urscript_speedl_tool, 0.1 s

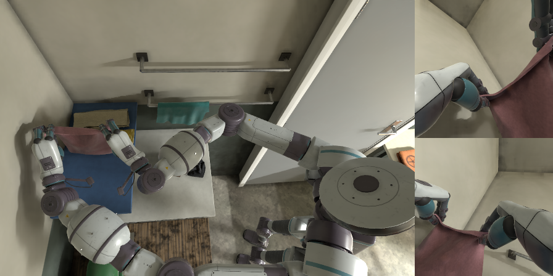R -298 784 460, -61 27 74, -16 -96 21, 0, tips 21 48 154, 30 65 155, 5 61 154. L -488 785 441, -40 27 88, 11 96 -25, 0, tips 21 -46 154, 31 -64 155, 6 -59 154. Base. Camera 2227, 7 87 48, 100 -8 0

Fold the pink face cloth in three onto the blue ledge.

speedl(in_tool([0.035, -0.044, -0.038, 0.15, 0.02, 0.04]), a=5) # right
rq_move(255) # right
set_thumb([0.000, 0.000, 0.000]) # right
set_index([0.000, 0.000, 0.000]) # right
set_middle([0.000, 0.000, 0.000]) # right
speedl(in_tool([-0.017, 0.048, -0.043, -0.12, 0.00, -0.02]), a=5) # left
rq_move(254) # left
set_thumb([0.000, 0.000, 0.000]) # left
set_index([0.000, 0.000, 0.000]) # left
set_middle([0.000, 0.000, 0.000]) # left
set_base([0.000, 0.000, 0.00])
